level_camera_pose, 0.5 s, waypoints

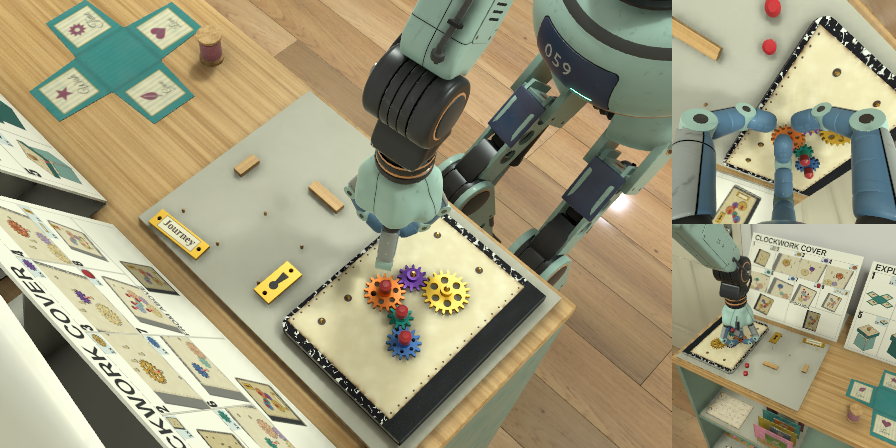R 88 853 494, -1 100 -1, 75 0 -66, 16, tips 0 -16 132, 14 8 132, -15 8 132. Camera 1713, 3 86 51, 100 -3 0
R522713373499600499575500434016t500500500i500500500m500500500

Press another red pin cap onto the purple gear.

R525717396499600500590501457018i501500501m499500500
